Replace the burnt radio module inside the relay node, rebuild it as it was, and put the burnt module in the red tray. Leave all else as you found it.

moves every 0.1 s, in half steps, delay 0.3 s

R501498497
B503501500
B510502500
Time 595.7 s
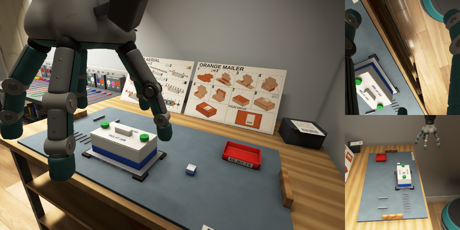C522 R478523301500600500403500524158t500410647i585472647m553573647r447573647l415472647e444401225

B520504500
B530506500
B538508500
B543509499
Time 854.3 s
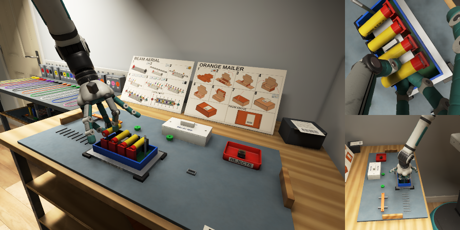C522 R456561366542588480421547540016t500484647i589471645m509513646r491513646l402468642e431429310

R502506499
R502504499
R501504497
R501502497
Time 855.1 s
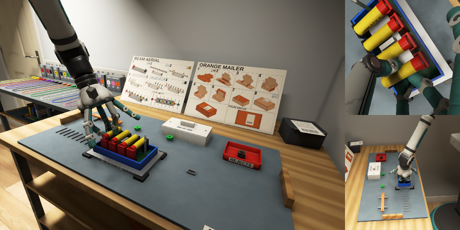C522 R456564366543588481421547540016t500484647i589471645m509513646r491513646l402468642e431431312

R501504497
R501504497m500491496r499492497
R501504497
R501504497
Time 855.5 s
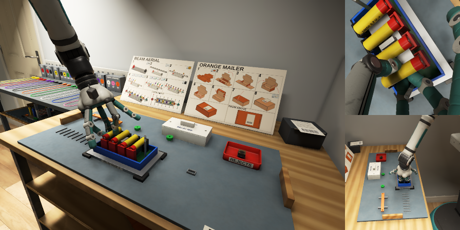C522 R456565366543588481421547541016t500484647i589471645m509513646r491513646l402468642e431431312

hold
hold
Rt500510495m500494498r500495498
R503500497t500503498m500498499r500498499l499500500
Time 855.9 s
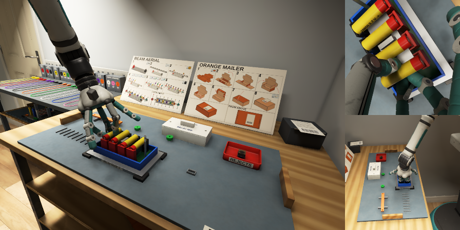C522 R456565366543588481422547541015t500483647i589471645m509512646r491512646l402468642e431432312

Rt500499500m500501500r499500500
Rr499500500
Rt500499500m501501500r499501500
R501496497r499501500l501500501
R501490497t500497500i503499499m503502500r497503500l499500500
R500484496t500496500m504503500r497503500l498499499
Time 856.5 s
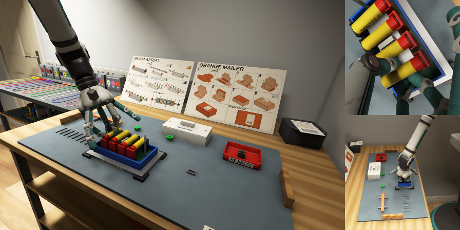C522 R456565366543588481421547540018t500481647i589471645m509513646r491513646l402468641e431432312

R500472496t500497500m503503500r497503500
R501458497r498502500
R502440499i502499499r499500500
R502434499i511496493l493498495
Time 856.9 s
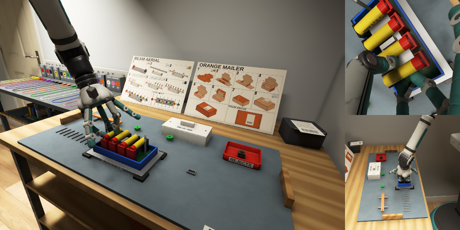C522 R456563366543588481421547540026t500478647i591471644m512516646r488517646l401468641e431431312

R503450497502500506500t500501499i515495491m499500500l490497492
R504474494508500514500i515495490l491497492
R510492492515500535500i510497492r500500501l494498495
R514502491522498554500i506498495l495498496
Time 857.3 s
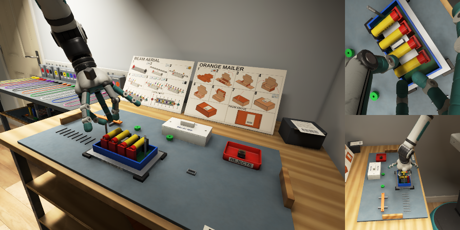C522 R456551366542589482421546541028t500477647i598468640m513517646r487517646l397467638e431424306

R514506492522498554500
R511508494518498542500
R506516498511500524500i504499496l498500498
R504524499i503499497
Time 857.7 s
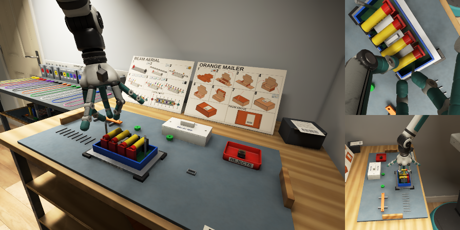C522 R457550365515599493412516544027t500478646i609465633m513517646r487517647l388464630e438417299

R501526497501500502500l497499497
R501520497
R501514497
R501508497
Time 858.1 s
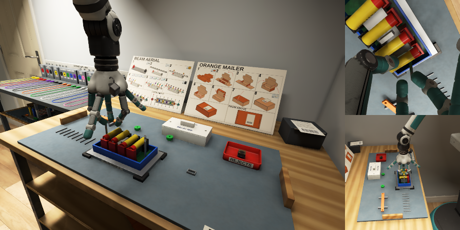C522 R458555365500600500410500544027t500478646i611464631m513517646r487517647l389464631e444416297

hold
R501500497
hold
hold
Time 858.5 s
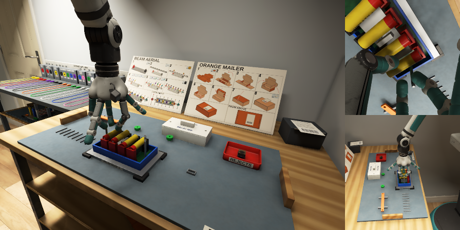C522 R458558365500600500410500544027t500478646i611464631m513517646r487517647l388464630e445418299

Rt500501500r502498499l499500499
Rt500504500m498497500r504495499
Rr504496500
Rt500504500m498497500r503496500
Rt500504500m498497500r503496500
Rt500504501m498497501r503496500
Rt500504500m498497500r503496500
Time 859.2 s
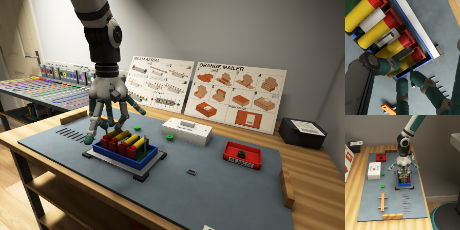C522 R458558365500600500410500544020t500482646i611464631m511515646r490514647l389464631e445418299

Rt500505500m497496500r503495500
Rt500505500m497495500r504495500
Rt500505500m497496500r504494502
Rt500505500m496495499r504495501
